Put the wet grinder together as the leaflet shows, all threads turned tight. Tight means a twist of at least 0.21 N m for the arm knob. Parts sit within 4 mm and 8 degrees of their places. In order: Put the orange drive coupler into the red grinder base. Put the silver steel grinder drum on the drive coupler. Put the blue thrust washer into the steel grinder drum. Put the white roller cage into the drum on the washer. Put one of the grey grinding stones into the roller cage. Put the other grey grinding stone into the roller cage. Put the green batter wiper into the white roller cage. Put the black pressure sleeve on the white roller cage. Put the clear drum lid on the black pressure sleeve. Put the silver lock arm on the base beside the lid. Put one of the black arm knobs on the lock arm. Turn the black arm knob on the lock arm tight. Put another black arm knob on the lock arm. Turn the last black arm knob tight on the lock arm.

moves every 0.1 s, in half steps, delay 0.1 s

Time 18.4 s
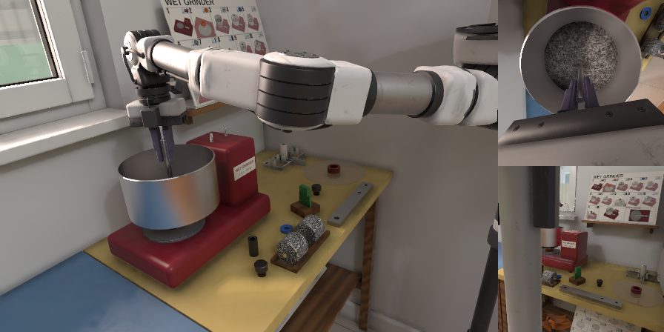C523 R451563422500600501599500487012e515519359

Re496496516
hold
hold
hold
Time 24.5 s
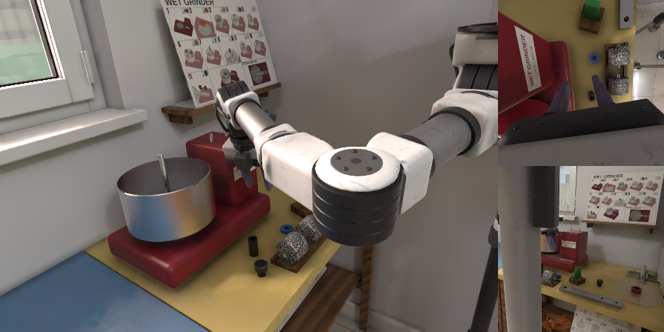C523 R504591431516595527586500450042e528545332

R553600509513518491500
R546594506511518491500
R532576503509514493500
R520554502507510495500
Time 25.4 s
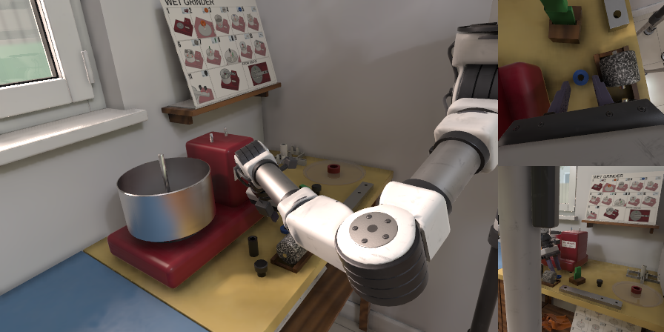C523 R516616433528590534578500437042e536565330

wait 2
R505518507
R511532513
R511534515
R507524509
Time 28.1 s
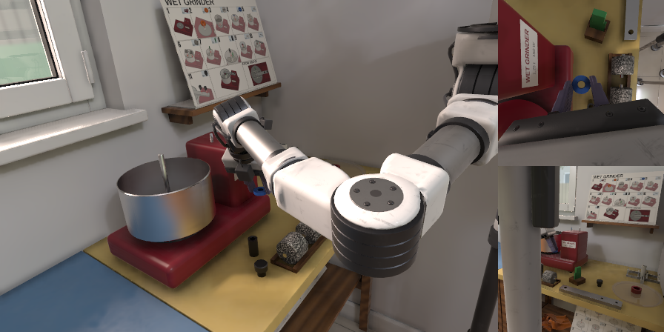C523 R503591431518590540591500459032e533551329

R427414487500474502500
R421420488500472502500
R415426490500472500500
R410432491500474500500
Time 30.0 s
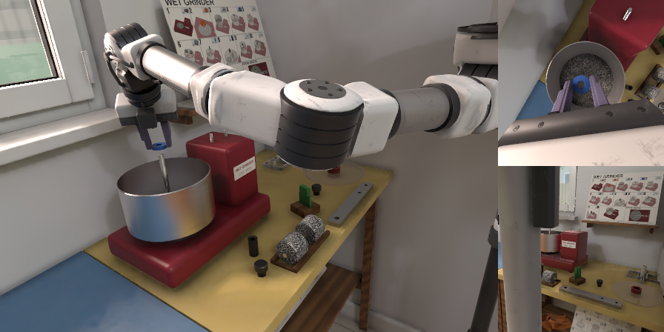C523 R448556425494590544599500513032e520528345

R500528500
R500528500
R500534500
R500544500
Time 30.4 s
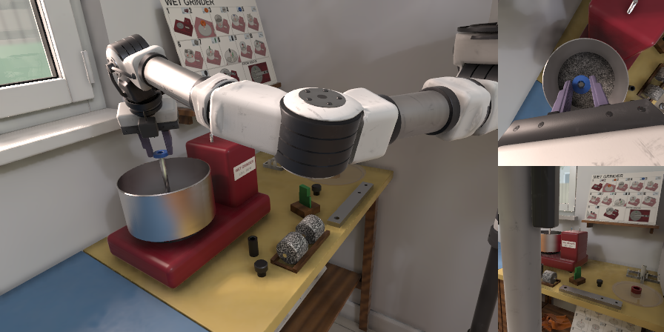C523 R448561425494590544599500513032e520530345

R500552500
R500554500
R500554500
R500554500
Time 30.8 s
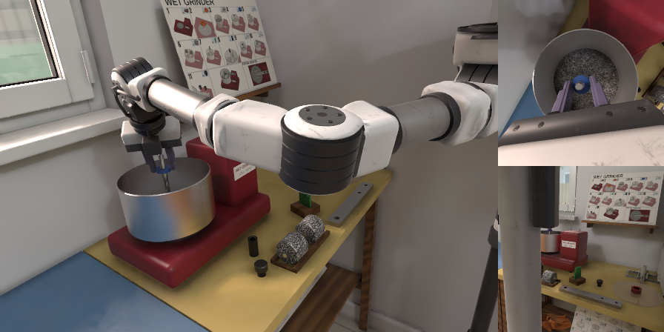C523 R448571425494590544599500513032e520536344

R500552500
R500552500
R500552500
R502552500
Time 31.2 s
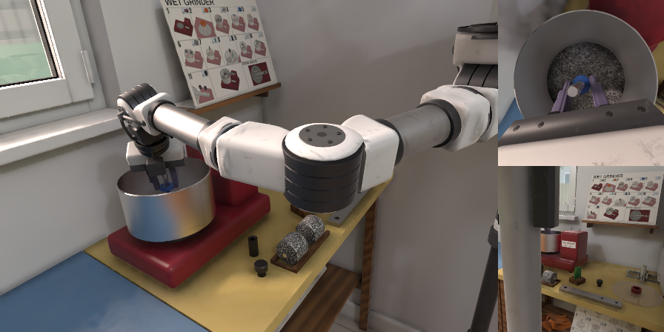C523 R448582425494590544599500513032e521541343

R500550498
R500548498
R500536500
R500526500
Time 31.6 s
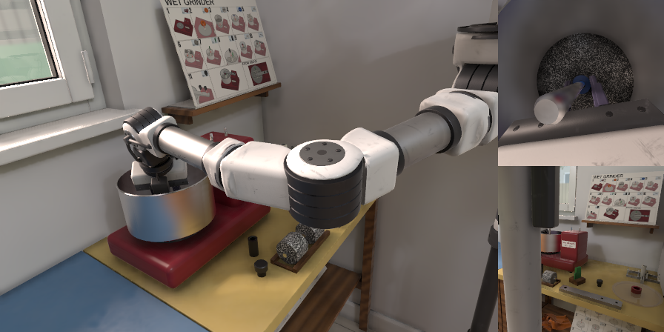C523 R448592425494590544599500513032e522547343

hold
hold
R500500500
hold
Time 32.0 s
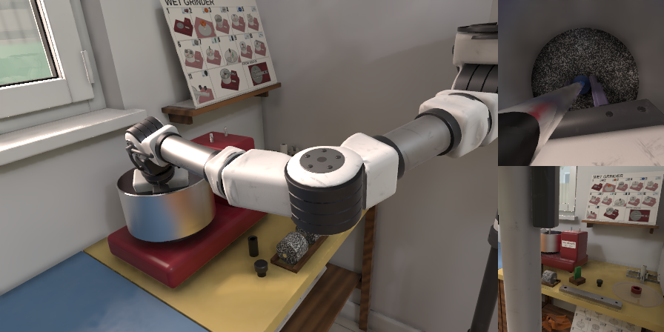C523 R448596425494590544599500513032e522548343

hold
R500500500500500500514
hold
hold
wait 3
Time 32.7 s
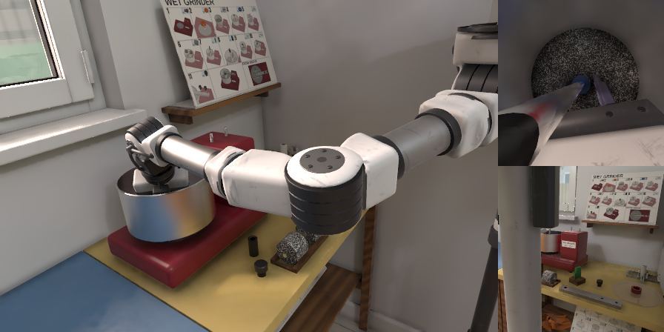C523 R448596425494590544599500513046e522548343

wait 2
R500476500
R500452500
R500436500
R500434500
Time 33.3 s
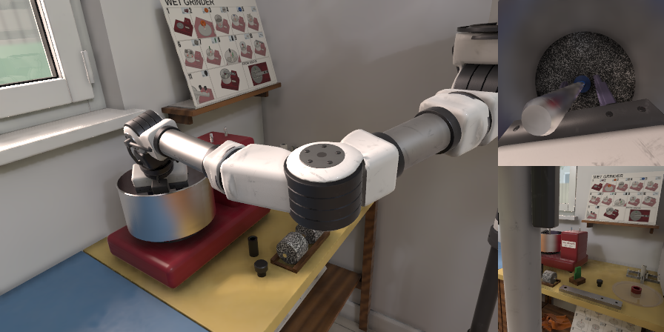C523 R448591425494590544599500513046e522546343

R500430500
R500430500e493468505
R500428502e495470506
R500430502
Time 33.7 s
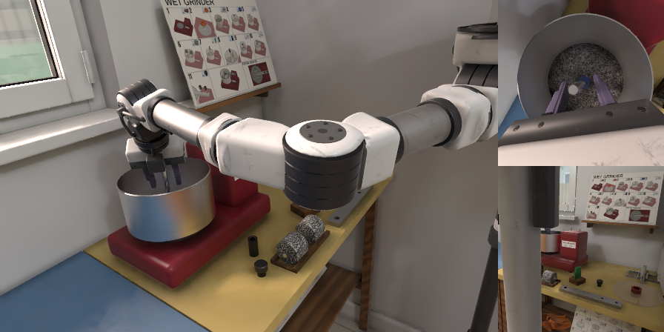C523 R448577425494590544599500513046e521539343

R500430502
R500430502
R505434511
R514440525
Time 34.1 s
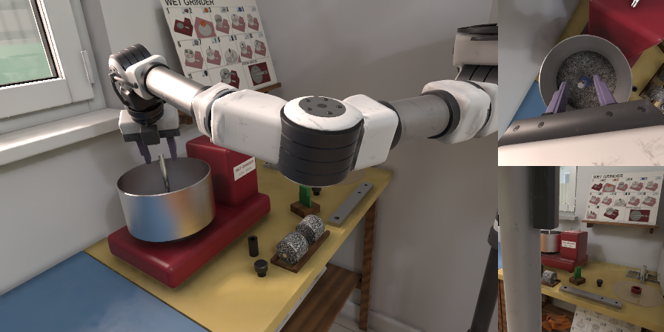C523 R448562425494590544599500513046e520531345

R531456555498500500500
R546474583496500498500
R555486598496500500500
R555494600496500500500
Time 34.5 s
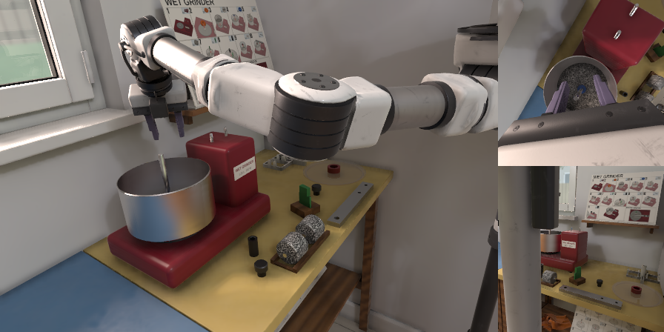C523 R454552436495590542599500513046e518525349

R557500598496500500500
R559506598
R559514596496500500500
R561520594
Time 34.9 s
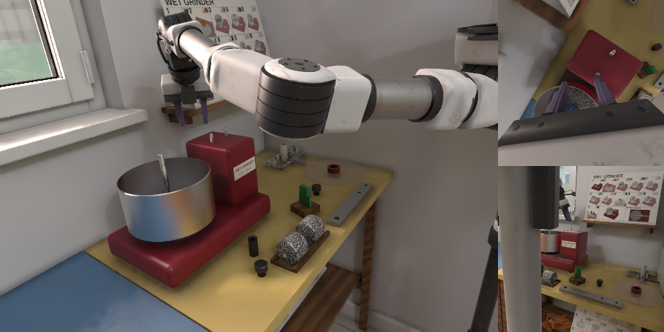C523 R465552456495592540599500513046e515522359

R564524591496502500500
R564530589
R564536587496500500500
R566542585
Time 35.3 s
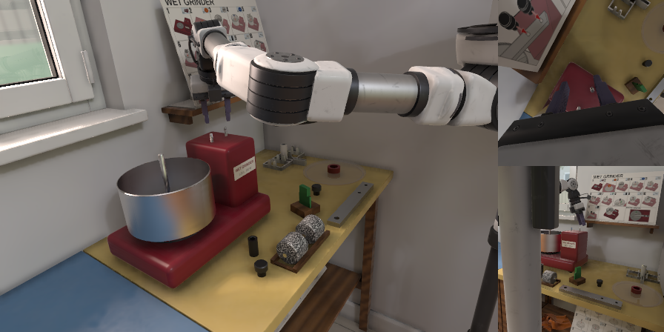C523 R478557476495593537599500513046e512521371

R564544583498500500500
R567546581496500500500e495520570
R567548581496502500500e499518574
R567552579496502500500
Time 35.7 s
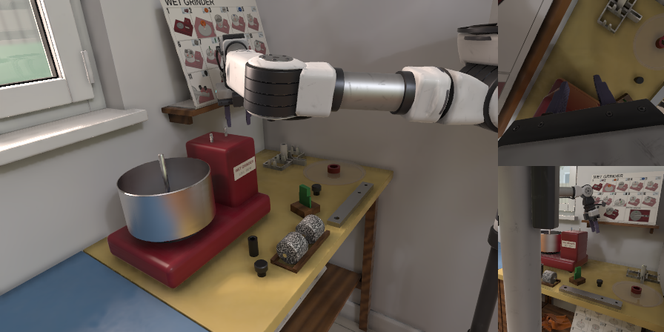C523 R491566493495594534599500513046e510523385

R565554575
R565552575498500500500
R565552577496500500500
R565552579496500500500
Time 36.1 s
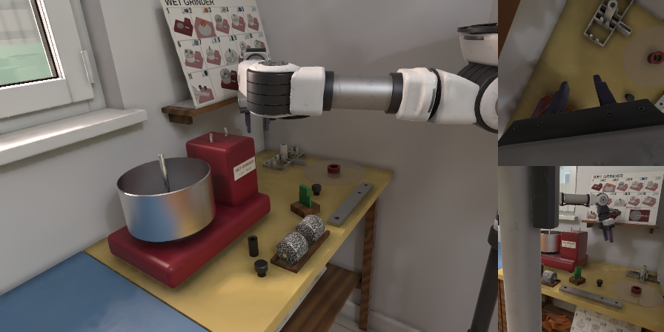C523 R505578510496595532599500512046e511526401

R563552580496500500500
R560552582
R556550586498500500500
R552546587496500500500
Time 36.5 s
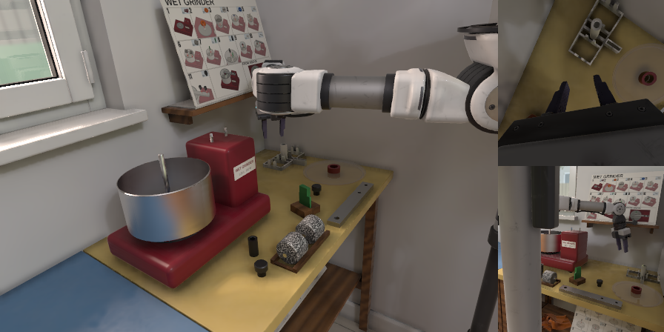C523 R518589527497596529599500512046e516530420

R544540591
R536532588498500502500
R521522572
R509512553
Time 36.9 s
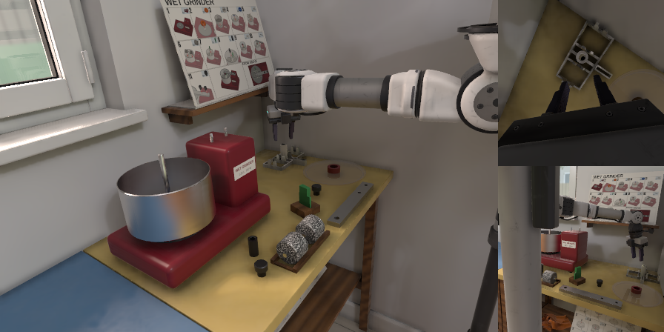C523 R527597546497596526599500512046e528535440

R499504528500500500500
hold
hold
hold
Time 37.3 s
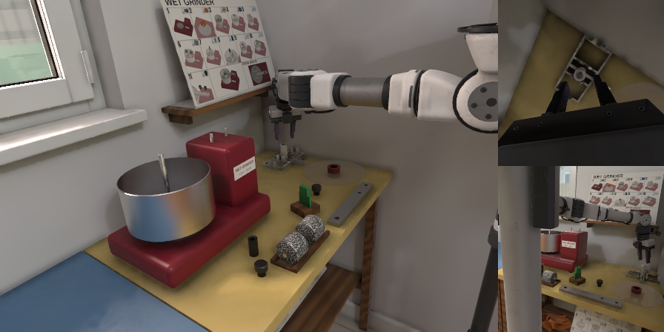C523 R528599553497597525599500512046e534536448

hold
hold
hold
R498512504
R497528508
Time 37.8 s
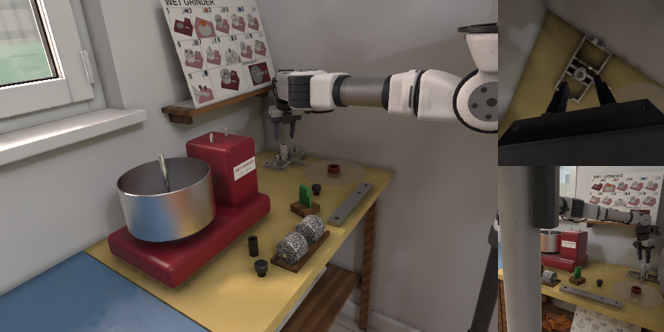C523 R528599553497597526599500512046e534536448

R497538510
R499538510
R499530508
R499520506
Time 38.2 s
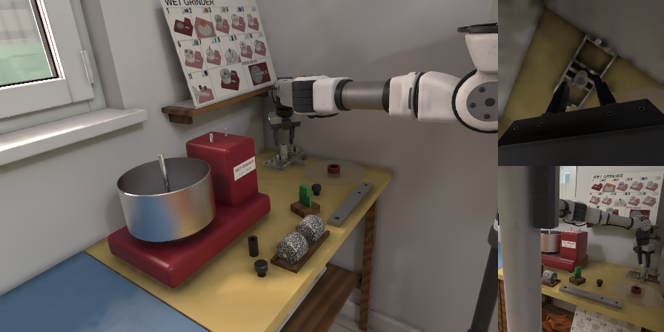C523 R527607555497597526599500512046e536540450

R500508504
hold
R500500500
R500500500500500500460
R500500500500500500460
R500500500500500500460
hold
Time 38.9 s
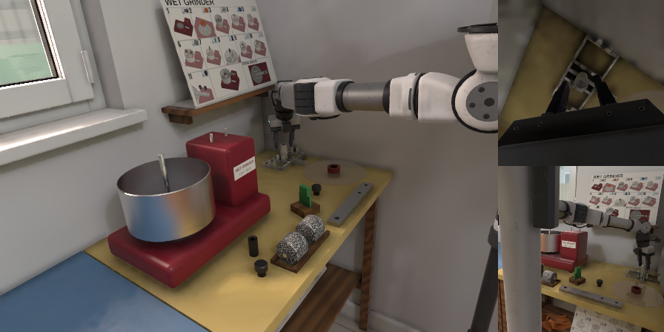C523 R527608556497597526599500512046e538541451

R500500500500500500460
hold
hold
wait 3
R499484486
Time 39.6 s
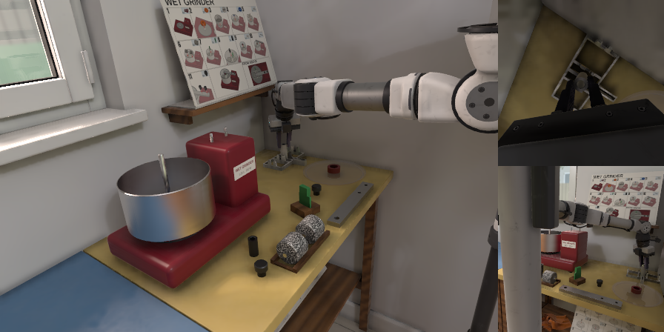C523 R527608556497597526599500512025e538541451

R499468470
R497450449500492500500
R496444433500484498500
R491436425500474500500
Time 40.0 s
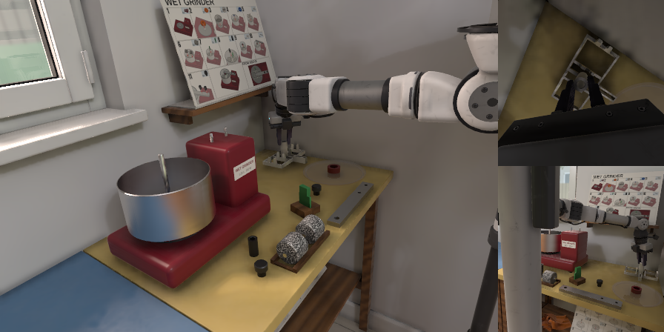C523 R527603550496597526599500514025e531538445

R486434420500464500500
R482430418500456498500
R476428417498450498500
R474426417498446498500
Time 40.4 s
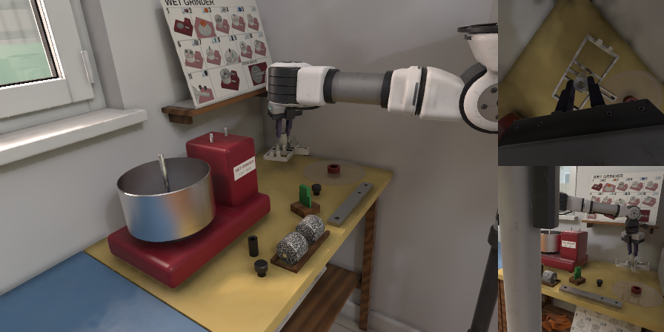C523 R525589533490596525593500537025e521528429

R472424419498444498500e478456438
R470424419500442500500e483454442
R466424418500440500500
R464426418500438500500
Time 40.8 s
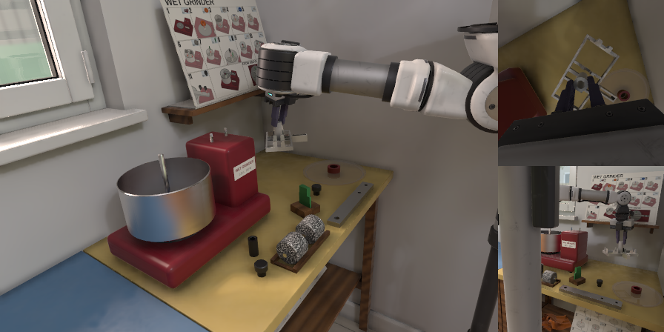C523 R519574516482596519571500570025e516518416

R462426418498436498500
R458428418498436498500
R454430419500436500500
R452434417500436500500
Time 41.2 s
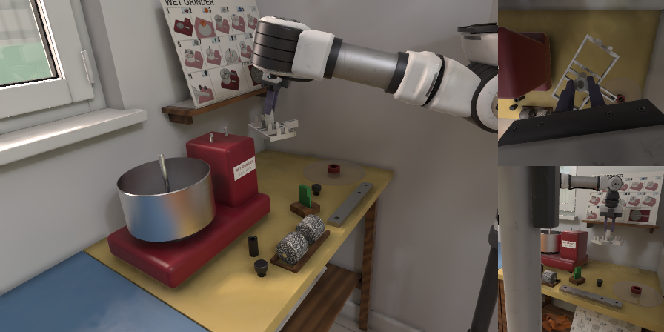C523 R512559499476597509534500594025e515507404

R450436417500434500500
R448440419500436500500
R443446420498438500500
R437458420498438498500
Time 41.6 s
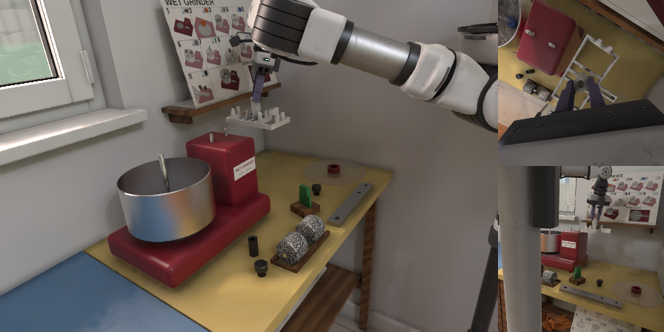C523 R502546481474596497488500599025e517498393

R433472419500438500500
R429486421500438500500
R429490423500440500500
R427496423500440500500
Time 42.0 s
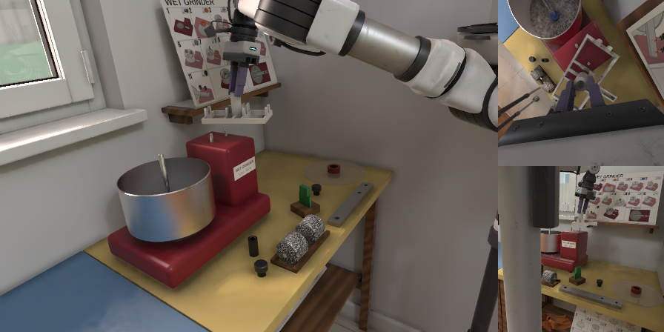C523 R489539464478597486446500584025e518494385

R423498420500438500500
R421500420500438500500
R421502424500438500500
R421504424498438502500
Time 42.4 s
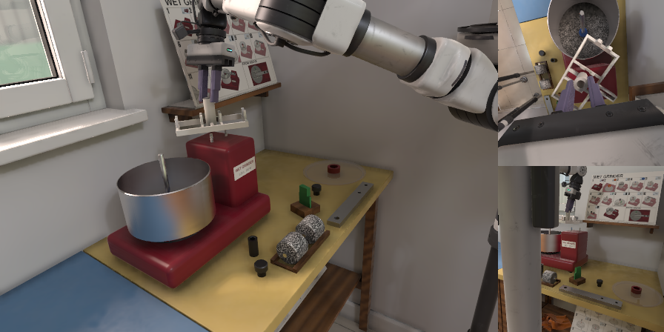C523 R473539448487597478415500552025e519494379

R421504424498438502500
R425504428500440502500
R430506435500446500500
R445504450500458500500
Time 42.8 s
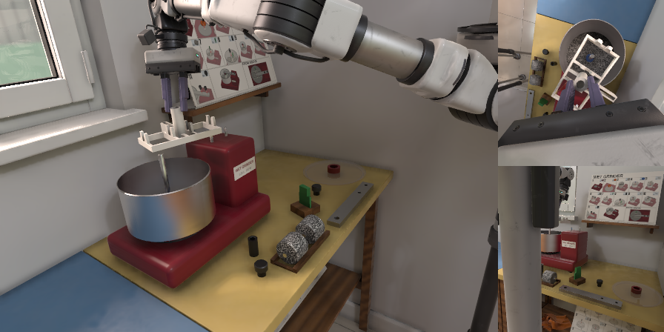C523 R457540432498597474400500510025e517497380

R461504466500470502500
R481500484500484502500
R495500493
hold
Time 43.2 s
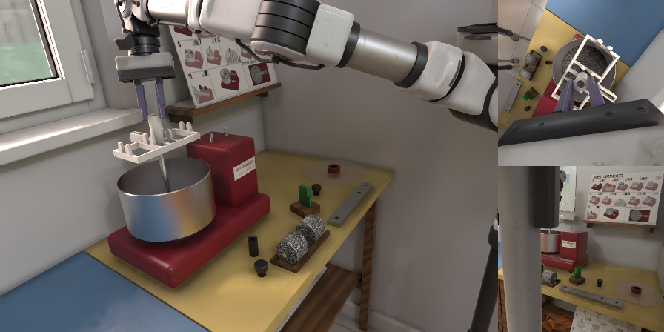C523 R448541424504597475401500486025e516500384

hold
hold
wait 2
R500512502498500500500
R500526502498500498500
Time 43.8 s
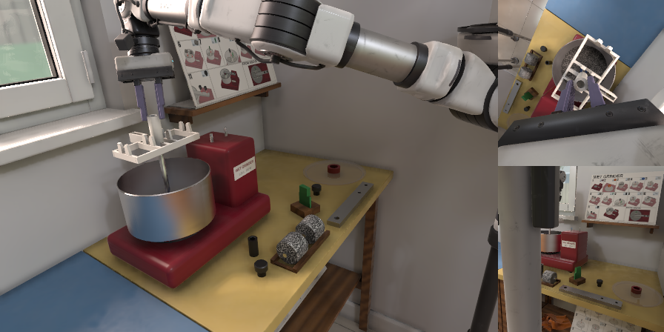C523 R448541424504597475401500486025e516500384

R500530502498502498500
R500526500
R500530500500500500500
R500538500
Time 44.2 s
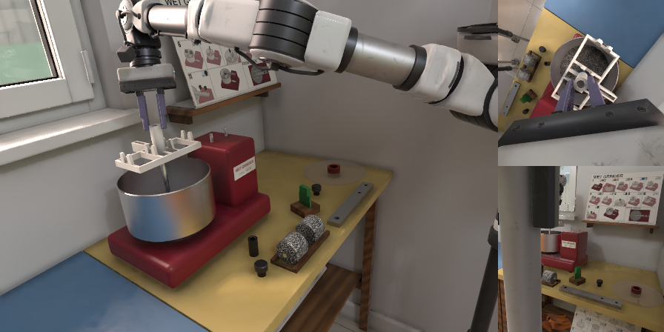C523 R448547424505596473401501487025e515503383

R500546500
R500550500
R500552500
R500552500
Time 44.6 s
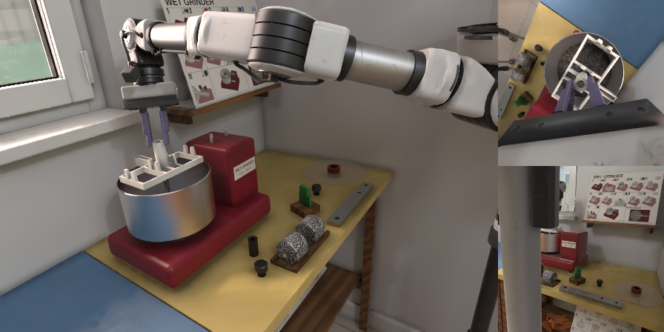C523 R448557424505596473401501487025e514506381

R500552500
R500552500e493530491
R500552500
R500550500
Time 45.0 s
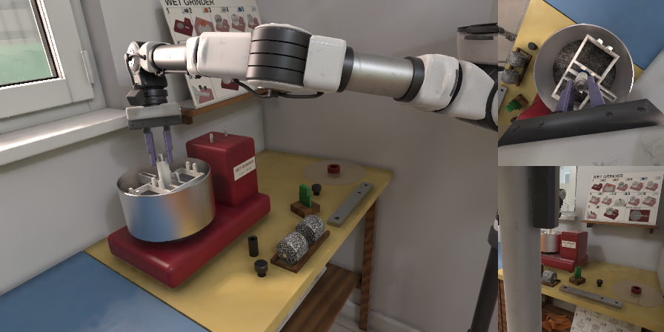C523 R448568424505596473401501486025e513512379

R500548500
R502544500
R500536500
R500524500
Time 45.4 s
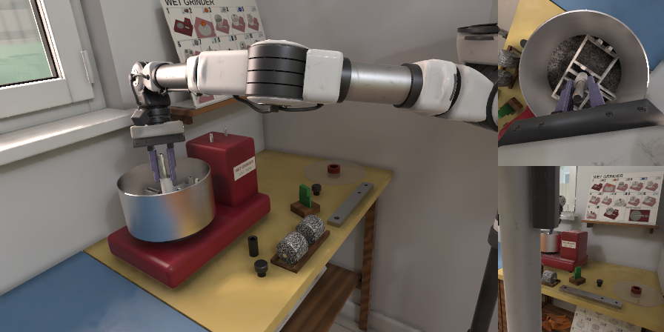C523 R448578424505596474401501487025e512517378

R500512500
hold
hold
R500502500500500500513
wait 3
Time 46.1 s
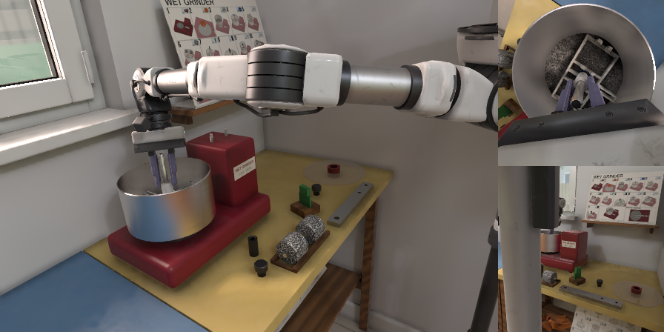C523 R448580424505596474401501486025e511518378

hold
hold
hold
hold
R500478500
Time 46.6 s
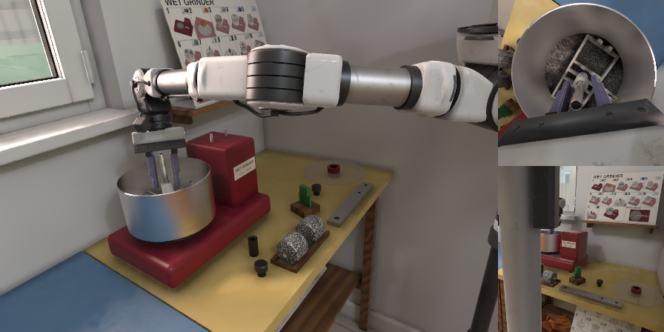C523 R448580424505596474401501486038e511518378

R500456500
R500440500
R500436500500500500540
R500434500
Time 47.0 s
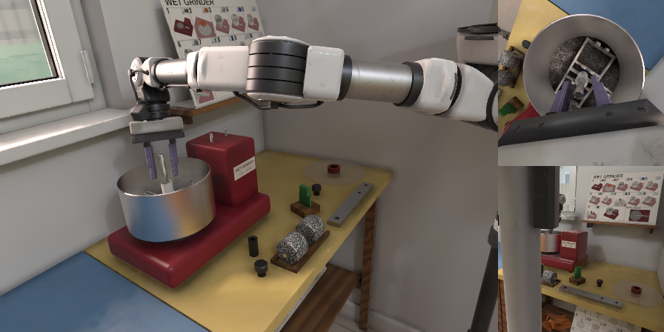C523 R448575424505596474401501487038e512515378

R504434498
R527442489502508500500
R552456477504514500500
R576478465508520499500
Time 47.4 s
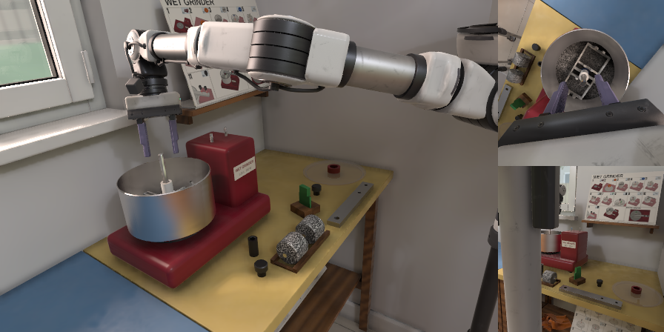C523 R450560423504597474401501489059e514508377

R590498460508526499500
R596514459508528499500
R598524463510526499500e538506395
R596538467510526497500
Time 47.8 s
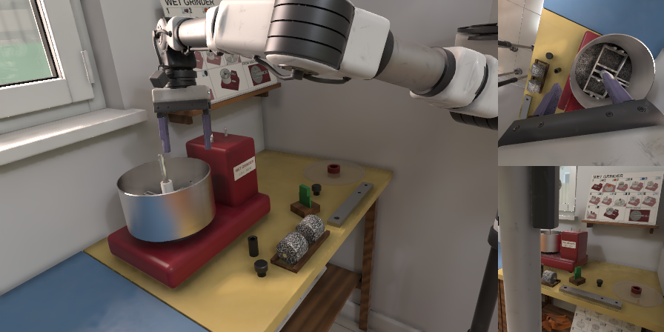C523 R468558416499598479400500506078e521502355

R591552471511528495500
R585566476511528495500
R578574481510526497500
R572582487508526497500
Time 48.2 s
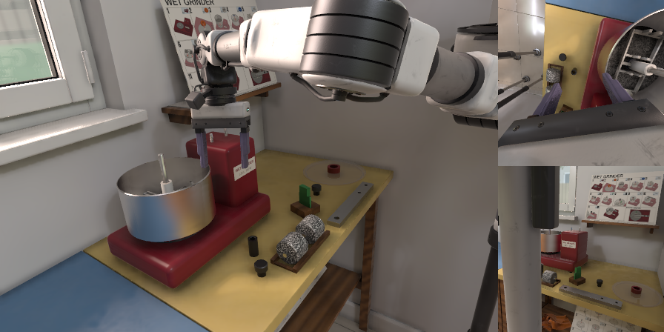C523 R487568410497599486403500525078e529507337

R567588490509528495500
R565590492509528495500
R565586490509526495500
R564580486509526495500e524554462
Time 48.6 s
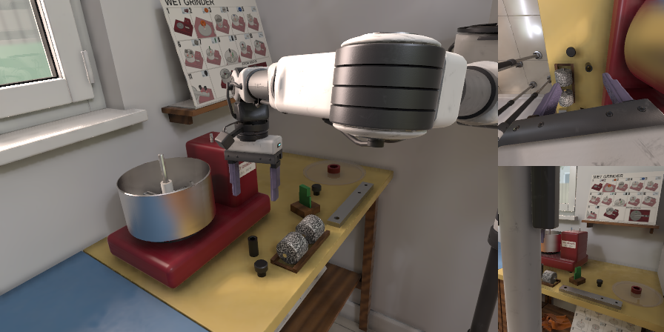C523 R501586408497600493410500544078e533517327

R560572482509524495500e530550459
R550552483506518497500e527536468
R536532485504512498500
R519516492
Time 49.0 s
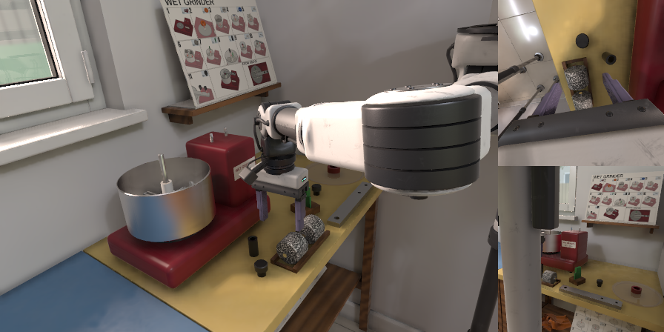C523 R513600405499600499419500558078e539526320

R506506497500502498500
hold
hold
hold
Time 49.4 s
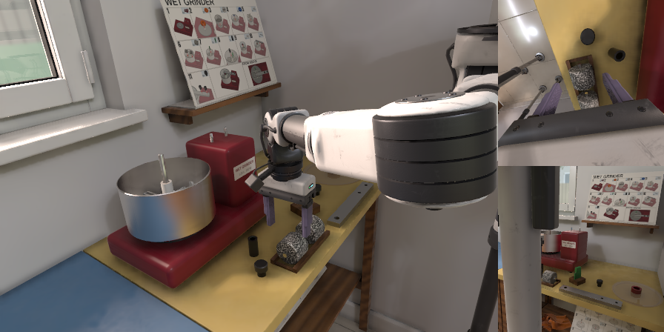C523 R516602404500600500420500560078e540527318

hold
hold
R505522507
R509544511
R507558509
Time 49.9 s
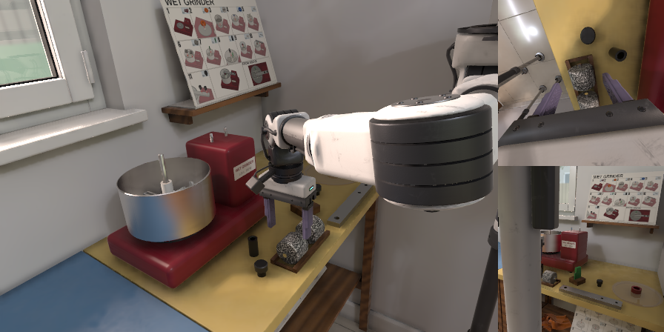C523 R516605405500600500420500560078e540528319

R504558502
R500550500
R500536500
R500518500
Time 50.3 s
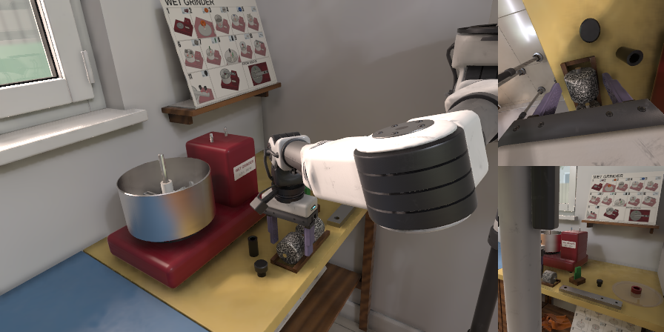C523 R517616405500600500420500560078e538534320

hold
R500500500
R500500500500502500467
hold
hold
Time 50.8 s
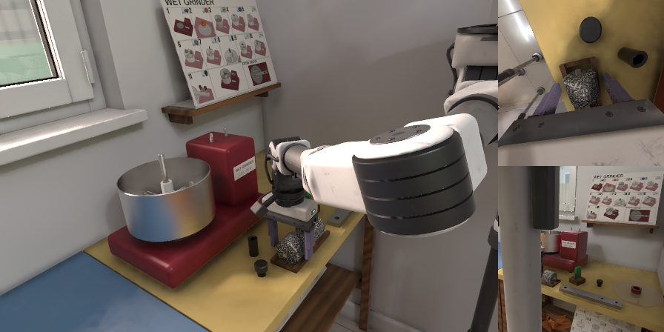C523 R517618405500600500420500561078e538536321

hold
hold
hold
hold
